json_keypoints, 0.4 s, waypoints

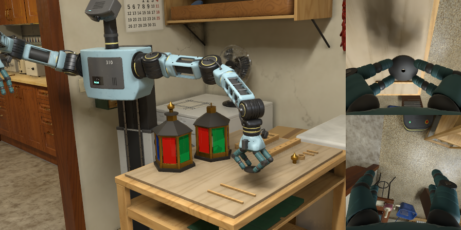R 523 -218 374, 0 0 -100, 0 100 0, 112, tips 19 -66 131, 19 66 131, -19 66 131, -19 -66 131. L 273 735 81, 0 0 -100, 28 96 1, 35, tips 19 25 110, 19 -26 111, -19 -25 111, -19 25 111. Base. Camera 1534 1162 616, -84 -49 -24, -49 87 -6
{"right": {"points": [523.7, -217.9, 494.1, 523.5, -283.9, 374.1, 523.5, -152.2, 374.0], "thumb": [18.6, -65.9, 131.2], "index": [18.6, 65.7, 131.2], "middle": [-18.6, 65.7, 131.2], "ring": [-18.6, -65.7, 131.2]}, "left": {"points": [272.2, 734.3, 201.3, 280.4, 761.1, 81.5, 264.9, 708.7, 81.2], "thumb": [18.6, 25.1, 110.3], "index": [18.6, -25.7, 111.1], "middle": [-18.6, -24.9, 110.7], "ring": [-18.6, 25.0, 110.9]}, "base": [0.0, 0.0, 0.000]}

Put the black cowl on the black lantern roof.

{"right": {"points": [524.2, -217.9, 493.9, 524.0, -283.6, 373.8, 524.0, -151.9, 373.9]}, "left": {"points": [272.3, 735.3, 210.4, 278.2, 754.4, 90.5, 266.9, 716.4, 90.4], "thumb": [18.6, 20.6, 108.4], "index": [18.6, -18.2, 107.7], "middle": [-18.6, -18.4, 107.9], "ring": [-18.6, 17.6, 106.9]}}
